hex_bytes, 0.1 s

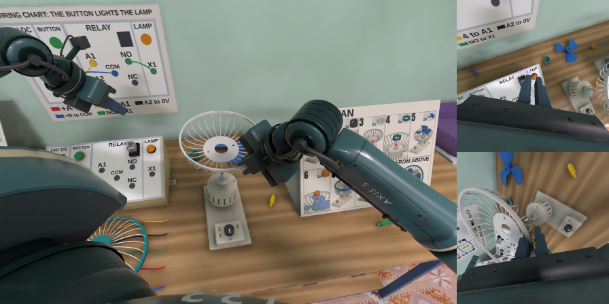R 39 335 332, -37 81 45, 57 58 -58, 10. L -279 269 471, 25 80 54, 91 1 -42, 9. Base. Head 34 41. Camera 545, 0 66 75, 100 0 0

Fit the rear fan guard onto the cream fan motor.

7BE83A85579383D8DDFFF800800800800800800E9F800800800800800
